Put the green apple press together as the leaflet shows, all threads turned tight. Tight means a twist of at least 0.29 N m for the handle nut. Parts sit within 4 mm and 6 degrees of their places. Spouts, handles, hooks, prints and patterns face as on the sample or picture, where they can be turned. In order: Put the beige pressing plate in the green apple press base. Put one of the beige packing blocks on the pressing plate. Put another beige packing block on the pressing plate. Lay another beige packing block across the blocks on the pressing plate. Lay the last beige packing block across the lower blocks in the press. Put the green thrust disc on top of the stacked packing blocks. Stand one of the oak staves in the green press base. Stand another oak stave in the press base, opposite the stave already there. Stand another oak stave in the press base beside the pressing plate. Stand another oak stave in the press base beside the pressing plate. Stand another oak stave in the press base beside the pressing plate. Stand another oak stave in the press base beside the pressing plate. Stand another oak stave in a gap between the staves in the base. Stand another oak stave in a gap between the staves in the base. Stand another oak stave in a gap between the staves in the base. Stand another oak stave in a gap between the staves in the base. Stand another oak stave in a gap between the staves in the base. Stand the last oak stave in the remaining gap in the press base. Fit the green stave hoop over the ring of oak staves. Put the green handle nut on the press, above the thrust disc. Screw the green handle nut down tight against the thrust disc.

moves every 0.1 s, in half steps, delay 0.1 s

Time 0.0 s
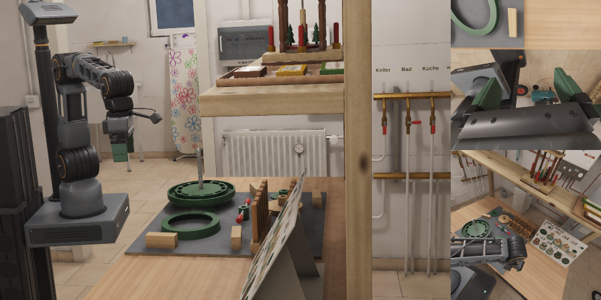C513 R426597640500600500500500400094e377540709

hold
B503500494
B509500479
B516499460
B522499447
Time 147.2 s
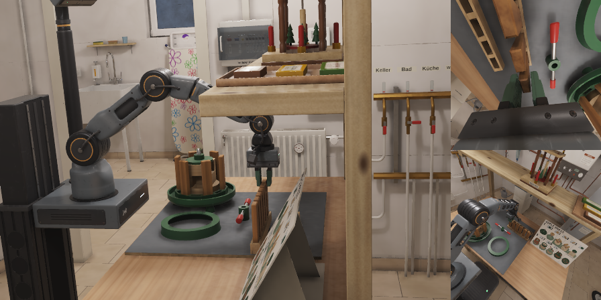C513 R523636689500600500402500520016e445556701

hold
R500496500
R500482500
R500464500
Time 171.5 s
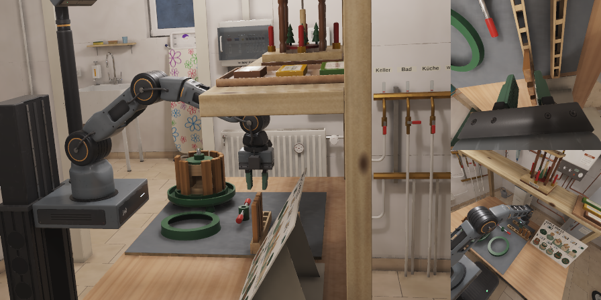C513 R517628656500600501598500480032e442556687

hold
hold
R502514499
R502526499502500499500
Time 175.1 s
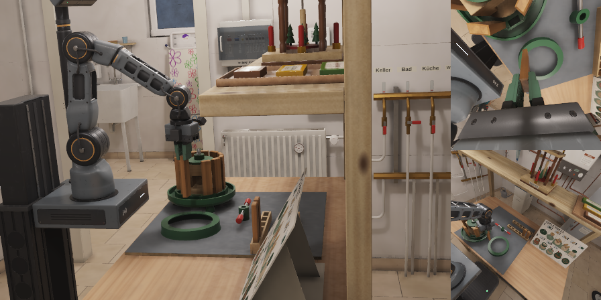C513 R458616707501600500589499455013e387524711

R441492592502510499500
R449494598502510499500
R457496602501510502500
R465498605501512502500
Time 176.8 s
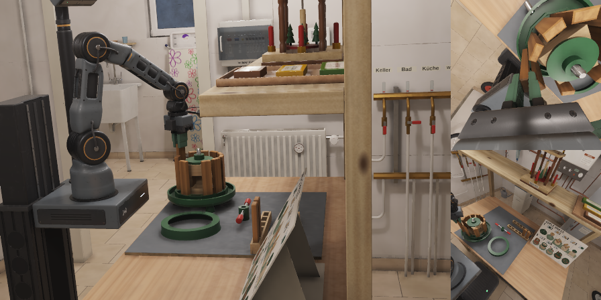C513 R452618760501600501575500434013e393525718

R513504483
R512512485
R506520492
R501524497
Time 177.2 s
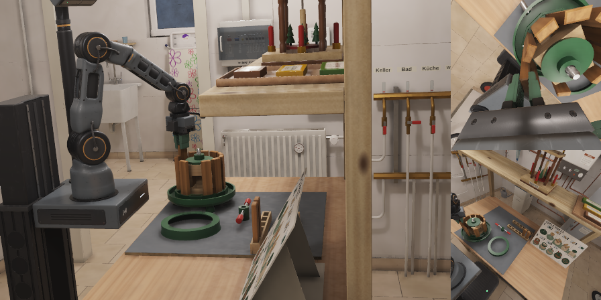C513 R454619757501600501575500434013e394525718

R500524500
R500522500
R500522500
R500520500
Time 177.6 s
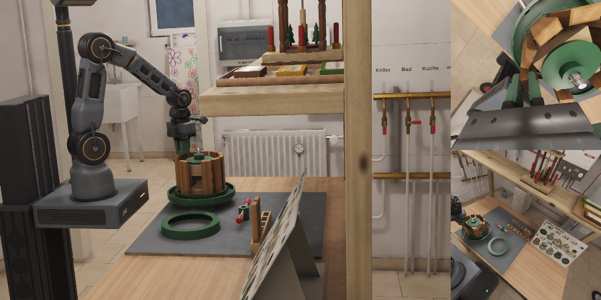C513 R455624757501600500575500434013e397526720

R500516500
hold
hold
R500504500500498500500
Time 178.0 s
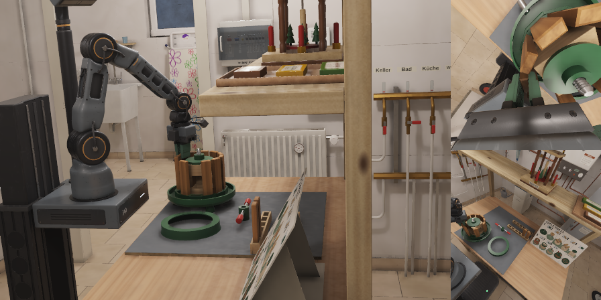C513 R455627757501600501575500434013e398526721

hold
hold
R500506500500500500510
R500506500500500500508
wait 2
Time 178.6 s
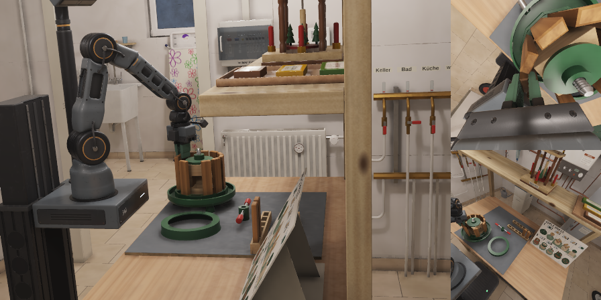C513 R455627757501600501576500435013e398526721

hold
R500500500
R499496498
R500484500
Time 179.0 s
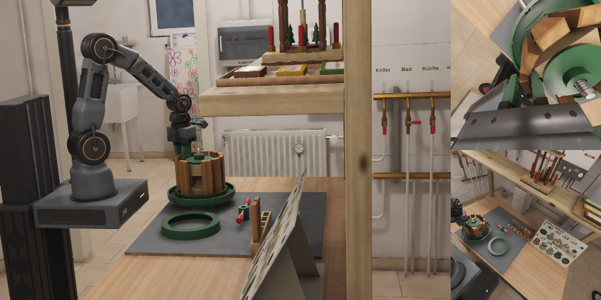C513 R455628757501600501576500435021e398526721

R500468500
R502444495500496500500
R509430484500492500511
R519440464500490500500
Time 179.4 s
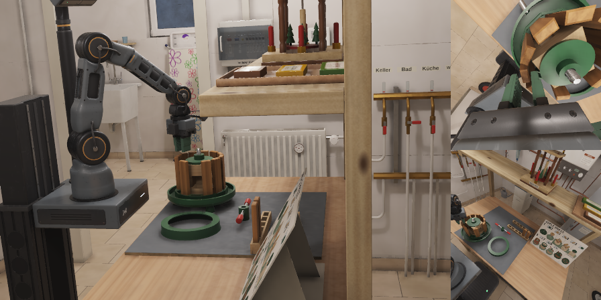C513 R455619756501600501577500436021e395525718

R531462443500488500500
R541488422500488500500
R547504410500488500500
R551514404498488501500
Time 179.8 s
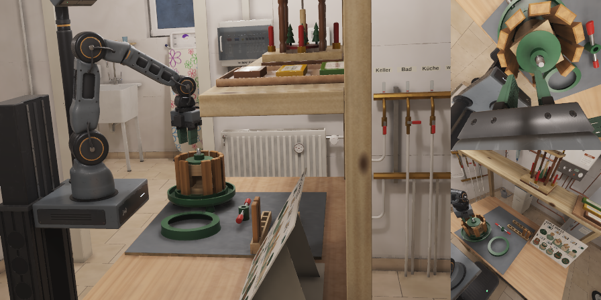C513 R462612743501600501582500443032e391525715

R551516404498490501500
R551518404498490501500
R551516404500488500500
R551518404499488498500
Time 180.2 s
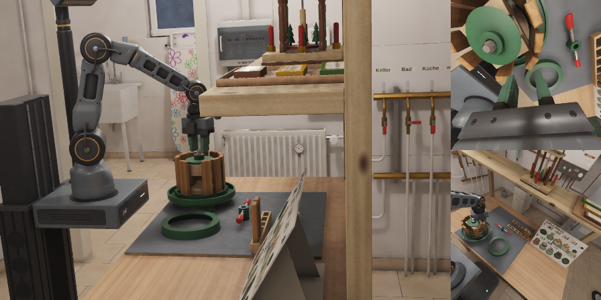C513 R473615723500600501587500450032e398526714

R551518402497488499500
R549516405497488499500
R551516404498488501500
R551518404498488501500
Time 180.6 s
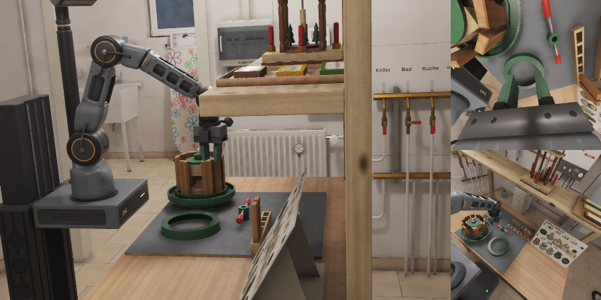C513 R484619703501600501591500458032e408528710

R551518404500488500500
R551518404499490498500
R551518402497490499500
R551518404497488499500
